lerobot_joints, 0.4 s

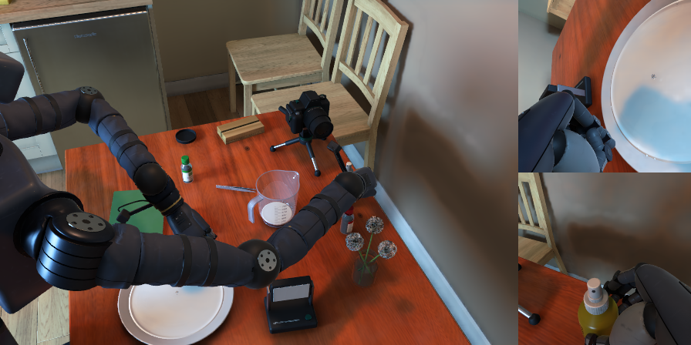R joints 57 31 -41 45 68 -40 29, 778 -308 833, 24 57 -78, 92 -39 1, 44, tips 16 18 124, 21 78 126, 4 77 125, -12 71 122, -27 88 110. L joints 73 8 -99 108 51 -46 -6, 360 -173 819, 37 -12 -92, 33 94 1, 0, tips 22 -44 81, 17 -47 124, 7 -43 75, -10 -40 66, -23 -39 60. Torso joints 642. Base. Camera -116 -786 1782, 55 49 -68, 66 -75 -1
{"right_j1.pos": 56.6, "right_j2.pos": 31.3, "right_j3.pos": -41.5, "right_j4.pos": 45.1, "right_j5.pos": 68.2, "right_j6.pos": -39.6, "right_j7.pos": 29.1, "right_grip.pos": 46, "right_thumb_x.pos": 16.0, "right_thumb_y.pos": 18.2, "right_thumb_z.pos": 124.3, "right_index_x.pos": 21.0, "right_index_y.pos": 77.7, "right_index_z.pos": 125.5, "right_middle_x.pos": 4.0, "right_middle_y.pos": 76.7, "right_middle_z.pos": 125.3, "right_ring_x.pos": -12.2, "right_ring_y.pos": 70.8, "right_ring_z.pos": 121.5, "right_little_x.pos": -27.0, "right_little_y.pos": 87.7, "right_little_z.pos": 109.7, "left_j1.pos": 72.7, "left_j2.pos": 7.7, "left_j3.pos": -99.4, "left_j4.pos": 107.8, "left_j5.pos": 50.8, "left_j6.pos": -45.8, "left_j7.pos": -6.0, "left_grip.pos": 0, "left_thumb_x.pos": 21.5, "left_thumb_y.pos": -44.2, "left_thumb_z.pos": 80.7, "left_index_x.pos": 17.3, "left_index_y.pos": -46.9, "left_index_z.pos": 124.2, "left_middle_x.pos": 6.5, "left_middle_y.pos": -43.5, "left_middle_z.pos": 74.5, "left_ring_x.pos": -10.3, "left_ring_y.pos": -40.0, "left_ring_z.pos": 66.5, "left_little_x.pos": -22.6, "left_little_y.pos": -39.1, "left_little_z.pos": 59.9, "t1.pos": 642.4, "forward.pos": 0.0, "left.pos": 0.0, "turn_left.pos": 0.0}

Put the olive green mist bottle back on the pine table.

{"right_j1.pos": 56.7, "right_j2.pos": 31.3, "right_j3.pos": -41.5, "right_j4.pos": 45.0, "right_j5.pos": 68.2, "right_j6.pos": -39.6, "right_j7.pos": 29.0, "right_grip.pos": 50, "right_thumb_x.pos": 15.9, "right_thumb_y.pos": 15.2, "right_thumb_z.pos": 124.3, "right_index_x.pos": 20.8, "right_index_y.pos": 80.6, "right_index_z.pos": 125.5, "right_middle_x.pos": 3.8, "right_middle_y.pos": 79.1, "right_middle_z.pos": 125.4, "right_ring_x.pos": -12.2, "right_ring_y.pos": 73.3, "right_ring_z.pos": 121.6, "right_little_x.pos": -27.0, "right_little_y.pos": 89.7, "right_little_z.pos": 109.1, "left_j1.pos": 72.7, "left_j2.pos": 7.7, "left_j3.pos": -99.4, "left_j4.pos": 107.7, "left_j5.pos": 50.8, "left_j6.pos": -45.7, "left_j7.pos": -6.0, "left_grip.pos": 0, "left_thumb_x.pos": 22.2, "left_thumb_y.pos": -44.6, "left_thumb_z.pos": 80.8, "left_index_x.pos": 16.9, "left_index_y.pos": -47.7, "left_index_z.pos": 124.4, "left_middle_x.pos": 5.7, "left_middle_y.pos": -43.8, "left_middle_z.pos": 75.2, "left_ring_x.pos": -9.7, "left_ring_y.pos": -40.3, "left_ring_z.pos": 67.2, "left_little_x.pos": -22.6, "left_little_y.pos": -39.1, "left_little_z.pos": 59.9, "t1.pos": 642.4, "forward.pos": 0.0, "left.pos": 0.0, "turn_left.pos": 0.0}
